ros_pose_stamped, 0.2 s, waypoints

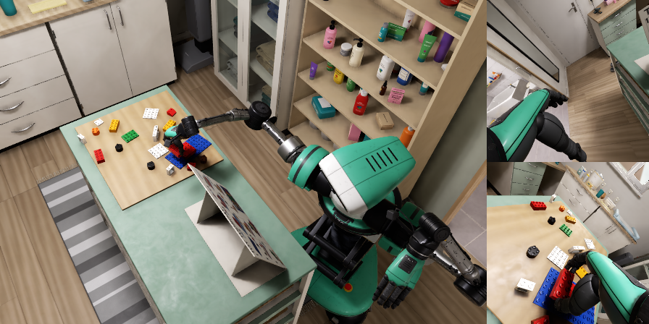R 377 -671 88, -2 1 -100, -2 -100 -1, 57, tips 15 10 125, 23 83 126, 6 83 125, -10 42 56, -22 41 51. L 425 279 280, 1 0 -100, -100 0 -1, 96, tips 15 12 123, 21 -106 124, 4 -106 125, -13 -107 122, -28 -104 102. Base. Camera 1065 276 1412, -48 -41 -78, -66 75 1
right_pose: {position: {x: 0.3770, y: -0.6711, z: 0.0884}, orientation: {x: -1.000, y: 0.012, z: 0.010, w: 0.006}}
right_gripper: {position: 0.0575}
right_thumb: {thumb_x: 0.0149, thumb_y: 0.0102, thumb_z: 0.1248}
right_index: {index_x: 0.0233, index_y: 0.0829, index_z: 0.1256}
right_middle: {middle_x: 0.0059, middle_y: 0.0826, middle_z: 0.1254}
right_ring: {ring_x: -0.0104, ring_y: 0.0422, ring_z: 0.0561}
right_little: {little_x: -0.0219, little_y: 0.0415, little_z: 0.0513}
left_pose: {position: {x: 0.4250, y: 0.2794, z: 0.2797}, orientation: {x: -0.708, y: 0.706, z: -0.001, w: 0.004}}
left_gripper: {position: 0.0960}
left_thumb: {thumb_x: 0.0151, thumb_y: 0.0121, thumb_z: 0.1230}
left_index: {index_x: 0.0211, index_y: -0.1057, index_z: 0.1242}
left_middle: {middle_x: 0.0040, middle_y: -0.1062, middle_z: 0.1253}
left_ring: {ring_x: -0.0125, ring_y: -0.1069, ring_z: 0.1215}
left_little: {little_x: -0.0281, little_y: -0.1044, little_z: 0.1022}
base: {forward: 0.0000, left: 0.0000, turn_left: 0.000}

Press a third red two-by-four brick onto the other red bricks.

right_pose: {position: {x: 0.3709, y: -0.6723, z: 0.0748}, orientation: {x: -1.000, y: 0.009, z: 0.012, w: 0.010}}
right_gripper: {position: 0.0427}
right_thumb: {thumb_x: 0.0166, thumb_y: 0.0443, thumb_z: 0.1177}
right_index: {index_x: 0.0223, index_y: 0.0654, index_z: 0.1236}
right_middle: {middle_x: 0.0054, middle_y: 0.0640, middle_z: 0.1212}
right_ring: {ring_x: -0.0106, ring_y: 0.0424, ring_z: 0.0557}
right_little: {little_x: -0.0211, little_y: 0.0406, little_z: 0.0521}
left_pose: {position: {x: 0.4248, y: 0.2794, z: 0.2799}, orientation: {x: -0.708, y: 0.706, z: -0.001, w: 0.003}}
left_thumb: {thumb_x: 0.0151, thumb_y: 0.0120, thumb_z: 0.1231}
base: {forward: 0.0001, left: 0.0001, turn_left: 0.000}
